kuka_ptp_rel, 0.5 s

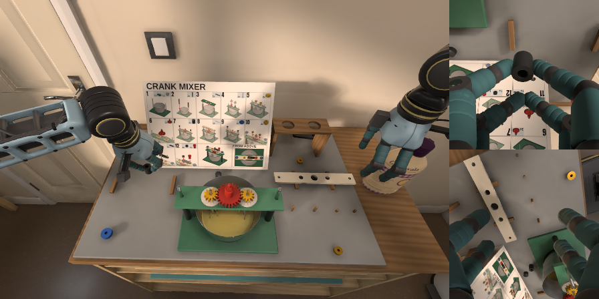R joints 92 77 -83 115 94 -98 -122, 418 -332 1123, 0 0 -100, -94 34 0, 65, tips 18 -41 131, 19 41 131, -19 41 131, -19 -41 131. L joints 82 59 -87 119 72 -82 -29, 467 205 1048, 25 0 -97, 1 100 0, 13, tips 19 13 130, 19 -16 131, -19 -5 127, -19 6 128. Torso joints 805. Base. Head 0 50. Camera 130 0 1501, 64 0 -77, 0 -100 0

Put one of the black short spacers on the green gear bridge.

R: PTP_REL {A1 0.04, A2 -0.04, A3 0.03, A4 0.00, A5 0.03, A6 -0.07, A7 0.05}
R: GRIP(64.6)
L: PTP_REL {A1 5.14, A2 -11.08, A3 3.16, A4 6.68, A5 4.99, A6 -9.02, A7 15.81}
L: GRIP(0.2)
